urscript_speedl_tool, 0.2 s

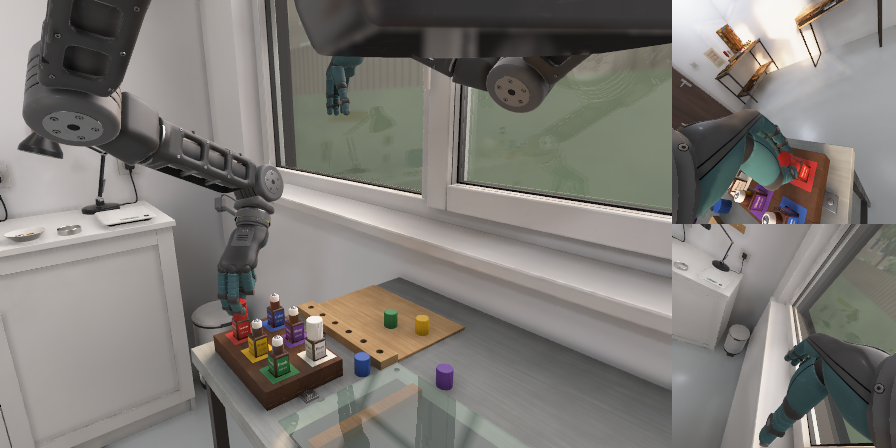R 6 11 1035, 0 100 0, -27 0 96, 96, tips 15 -12 123, 21 106 124, 4 106 125, -13 107 122. L -184 337 707, 1 100 0, 18 0 98, 18, tips 19 -31 124, 23 -65 125, 5 -63 125, -10 -44 55. Camera 432, -1 27 96, 100 3 0

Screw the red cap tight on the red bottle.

speedl(in_tool([0.000, 0.000, 0.000, 0.00, 0.00, 0.00]), a=5) # right
rq_move(0) # right
set_thumb([0.000, 0.000, 0.000]) # right
set_index([0.000, 0.000, 0.000]) # right
set_middle([0.000, 0.000, 0.000]) # right
set_ring([0.000, 0.000, 0.000]) # right
speedl(in_tool([-0.004, 0.000, -0.066, 0.00, 0.00, 0.00]), a=5) # left
rq_move(188) # left
set_thumb([-0.001, 0.026, 0.001]) # left
set_index([-0.001, -0.019, 0.002]) # left
set_middle([0.000, -0.023, 0.001]) # left
set_ring([0.000, 0.000, 0.000]) # left
